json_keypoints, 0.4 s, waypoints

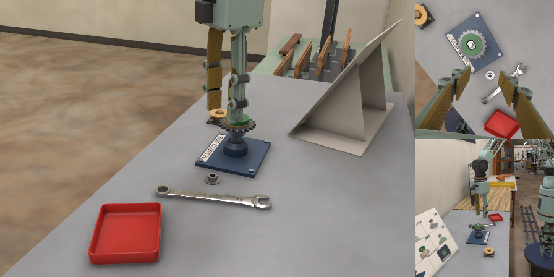R 666 581 159, 0 0 -100, 76 -66 0, 69. Camera 874 -125 457, -29 84 -46, 94 33 2
{"arm": {"points": [665.1, 581.3, 279.0, 631.9, 610.5, 158.8, 699.4, 552.0, 159.1]}}

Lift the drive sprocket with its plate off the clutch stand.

{"arm": {"points": [671.9, 627.1, 300.5, 655.8, 687.6, 180.5, 687.7, 566.5, 180.5]}}
